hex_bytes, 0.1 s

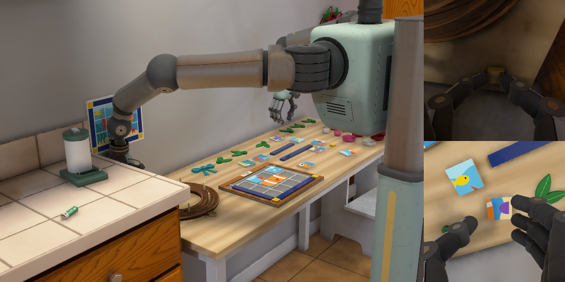R 288 584 2031, -1 100 1, -84 -1 -54, 39, tips 0 -29 145, 23 27 146, 0 27 146, -23 27 146. L -317 666 1485, -9 99 8, -58 1 -81, 11, tips 0 15 145, 23 -97 134, 0 -13 147, -23 -102 129. Base. Camera 1410, -1 32 95, 100 3 0

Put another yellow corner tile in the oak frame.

800800800800800800B17800800800800800800800800800800800800800800800800800800FB7800800800800800800800800800800800800800800800
